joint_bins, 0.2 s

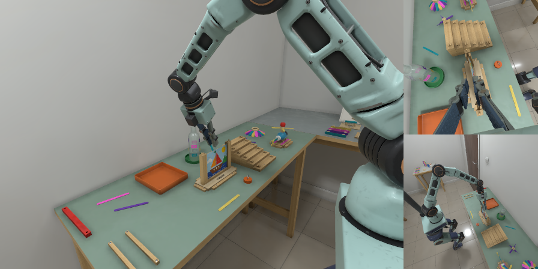R joints -18 36 -36 97 -12 52 -84, 514 -206 171, -8 -48 -87, -98 18 -1, 14. Torso joints 338. Base. Camera 161 460 476, 48 -81 -35, -87 -50 -4

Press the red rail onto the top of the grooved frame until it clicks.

115 124 129 126 124 128 120 67 128 128 128 128
